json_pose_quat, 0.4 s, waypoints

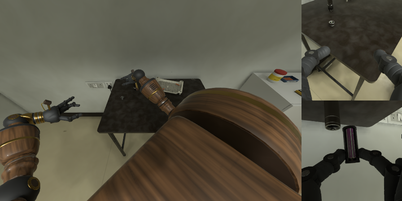R 724 -451 152, 75 -22 -62, 30 95 2, 14, tips 0 -17 144, 23 78 145, 0 15 146, -23 78 145. L 683 -19 173, -15 -93 -34, -99 16 0, 66, tips 0 43 145, 23 -100 131, 0 -41 147, -23 -100 131. Camera 106 -57 671, 47 -48 -74, -71 -70 0
{"right": {"position": [0.724, -0.451, 0.152], "rotation": [0.432, 0.139, 0.889, -0.056], "gripper": 0.014, "thumb": [0.000, -0.017, 0.144], "index": [0.023, 0.078, 0.145], "middle": [0.000, 0.015, 0.146], "ring": [-0.023, 0.078, 0.145]}, "left": {"position": [0.683, -0.019, 0.173], "rotation": [0.437, 0.529, -0.625, 0.372], "gripper": 0.066, "thumb": [0.000, 0.043, 0.145], "index": [0.023, -0.100, 0.131], "middle": [0.000, -0.041, 0.147], "ring": [-0.023, -0.100, 0.131]}}

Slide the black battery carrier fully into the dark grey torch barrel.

{"right": {"position": [0.727, -0.478, 0.152], "rotation": [0.440, 0.139, 0.885, -0.056], "gripper": 0.001, "thumb": [0.000, -0.001, 0.138], "index": [0.023, 0.078, 0.146], "middle": [0.000, -0.006, 0.137]}, "left": {"position": [0.682, -0.019, 0.173], "index": [0.023, -0.103, 0.128], "middle": [0.000, -0.042, 0.147], "ring": [-0.023, -0.103, 0.128]}}
